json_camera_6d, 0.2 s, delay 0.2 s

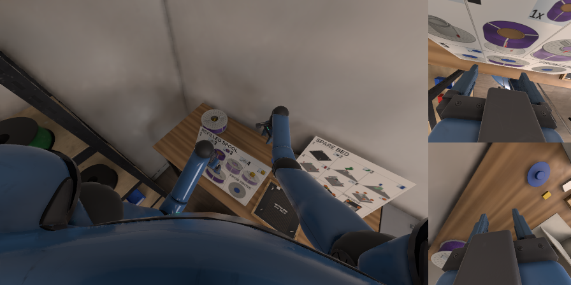R 332 -28 910, -1 53 85, 25 82 -51, 55. L -19 123 761, 8 43 90, 80 51 -32, 92. Base. Camera 1729, 0 -53 -85
{"right": {"position": [0.332, -0.028, 0.910], "rotation": [0.969, -0.206, 0.138, 0.248, 0.821, -0.515], "gripper": 0.055}, "left": {"position": [-0.019, 0.123, 0.761], "rotation": [0.590, -0.749, 0.302, 0.803, 0.505, -0.316], "gripper": 0.092}, "base": [0.000, 0.000, 0.000]}

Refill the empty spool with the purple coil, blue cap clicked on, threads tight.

{"right": {"position": [0.331, -0.029, 0.911], "rotation": [0.969, -0.207, 0.137, 0.248, 0.819, -0.517], "gripper": 0.055}, "left": {"position": [-0.020, 0.122, 0.762], "rotation": [0.590, -0.749, 0.302, 0.803, 0.504, -0.319], "gripper": 0.092}, "base": [-0.028, -0.020, -0.060]}
